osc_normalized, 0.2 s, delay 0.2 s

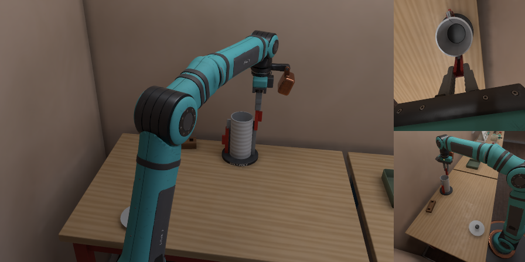R 785 -161 225, 0 0 -100, 99 16 0, 18. Camera -493 -373 883, 81 28 -51, 32 -95 -1

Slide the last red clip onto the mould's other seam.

[-0.004, -0.002, -0.200, 0.000, 0.000, 0.000, 1.00]
